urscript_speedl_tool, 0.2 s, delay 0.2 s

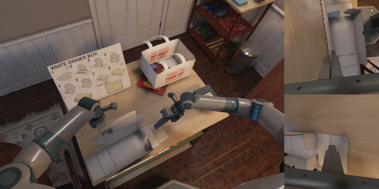R 127 1068 417, -52 83 -21, 78 56 28, 0. L -123 932 338, 20 98 0, 51 -10 -86, 2. Base. Camera 1106, 3 86 51, 100 -4 0

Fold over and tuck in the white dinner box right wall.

speedl(in_tool([0.042, 0.027, -0.038, 0.06, -0.08, 0.50]), a=5) # right
rq_move(255) # right
speedl(in_tool([0.000, 0.000, 0.000, 0.00, 0.00, 0.00]), a=5) # left
rq_move(254) # left
set_base([0.000, 0.000, 0.00])
